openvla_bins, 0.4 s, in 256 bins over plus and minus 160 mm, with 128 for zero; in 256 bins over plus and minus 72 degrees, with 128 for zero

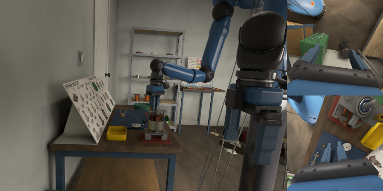R 57 66 973, -6 98 17, -74 7 -67, 18. L 209 102 376, -6 98 16, 7 17 -98, 94. Base. Camera 350, 6 -98 -16

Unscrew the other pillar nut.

116 108 70 124 201 140 49 128 128 128 128 128 128 255 128 128 128
